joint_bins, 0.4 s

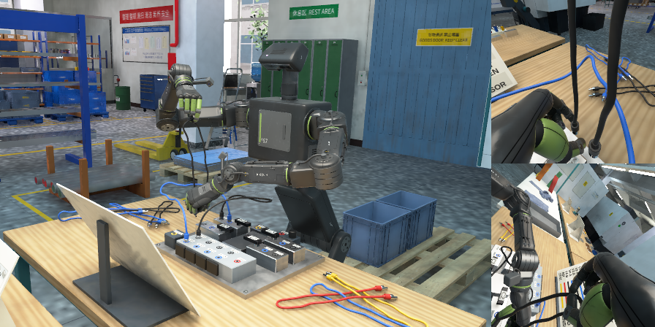R joints 83 38 -46 110 92 -74 1, 445 -47 403, 19 26 -95, 33 89 31, 0, tips 17 34 107, 19 50 108, 7 45 63, -10 43 56, -22 42 51. L joints 72 35 -91 105 68 -35 56, 434 -42 106, -31 -47 -83, -86 51 2, 15, tips 15 -26 124, 15 -68 126, 6 -43 74, -10 -40 66, -21 -39 60. Torso joints 451. Base. Camera 1358 1113 612, -69 -69 -23, -71 70 3

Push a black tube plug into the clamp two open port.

128 128 128 128 128 128 128 0 128 128 128 128 128 128 128 128 128 128 128 128 128 128 128 128 127 128 126 129 128 126 39 128 128 128 128 128 128 128 128 128 128 128 128 128 128 128 128 128 128 128
